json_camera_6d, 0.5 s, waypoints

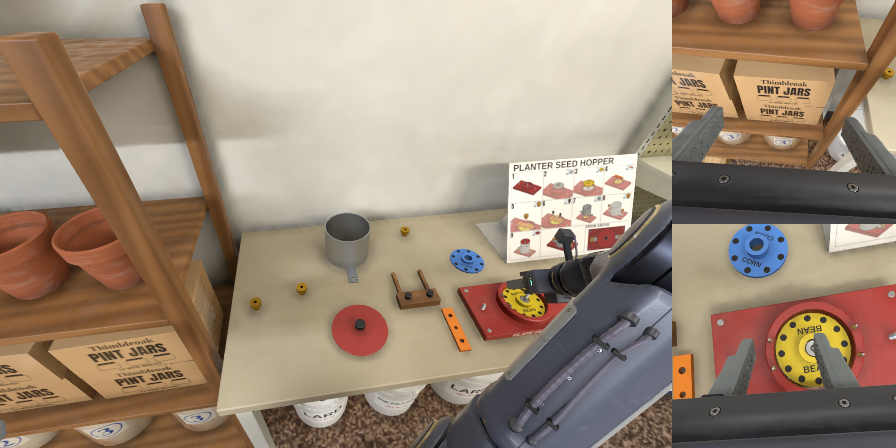R 452 144 725, -4 26 96, 100 -4 5, 54. L -458 250 341, -17 -8 98, 98 -8 17, 110. Base. Camera 1548, 0 -77 -64
{"right": {"position": [0.452, 0.144, 0.725], "rotation": [-0.048, -0.965, 0.259, 0.998, -0.037, 0.048], "gripper": 0.054}, "left": {"position": [-0.458, 0.250, 0.341], "rotation": [-0.069, -0.994, -0.088, 0.982, -0.083, 0.168], "gripper": 0.110}, "base": [0.000, 0.000, 0.000]}

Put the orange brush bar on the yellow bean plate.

{"right": {"position": [0.335, 0.177, 0.704], "rotation": [-0.101, -0.754, 0.649, 0.995, -0.065, 0.079], "gripper": 0.050}, "left": {"position": [-0.459, 0.251, 0.341], "rotation": [-0.069, -0.994, -0.089, 0.982, -0.084, 0.167], "gripper": 0.110}, "base": [0.000, 0.000, 0.000]}
